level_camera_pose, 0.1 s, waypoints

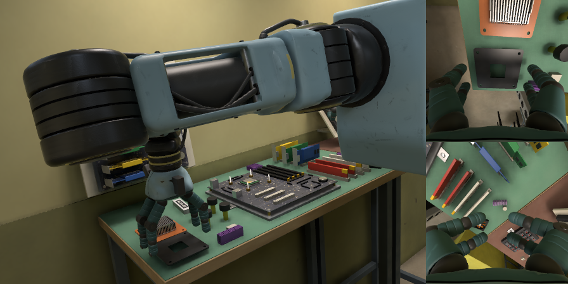R 369 222 1074, -1 100 -1, 16 1 99, 30, tips 19 -23 109, 19 24 109, -19 23 109, -19 -23 109. L -107 309 611, 0 100 0, 81 0 59, 100, tips 19 58 131, 19 -58 131, -19 -58 131, -19 58 131. Base. Camera 350, -2 22 98, 99 11 0
R592556518499600499516501599030t500500500i500500500m500500500r500500500 L473577403500600500581500559100t500500500i500500500m500500500r500500500 B500500500

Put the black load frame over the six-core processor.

R594556520500600500509500600031t500499500 L474578403500600500582500558099
